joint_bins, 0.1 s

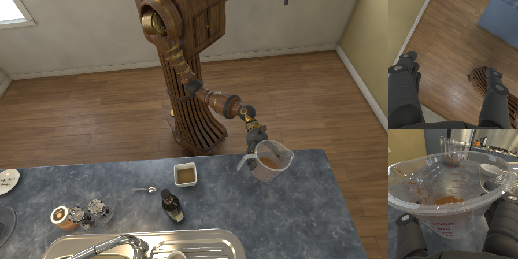R joints 21 -4 82 124 42 -49, 757 -328 136, 82 -52 -24, -48 -85 20, 116, tips 0 -73 145, 23 64 146, 0 62 147, -23 59 147. L joints 34 92 133 -81 93 -65, 419 372 436, 43 -5 -90, -30 -95 -9, 126, tips 0 76 145, 23 -74 147, 0 -74 147, -23 -74 147. Torso joints 890. Camera 933 -809 1022, -47 37 -80, 72 69 -10

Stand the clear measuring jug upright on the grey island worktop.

136 127 111 122 115 141 205 128 128 128 128 128 128 128 128 128 128 128 128 128 128 128 128 128 128 255 128 128 128 128 128 128 128 128 128 128 128 128 128
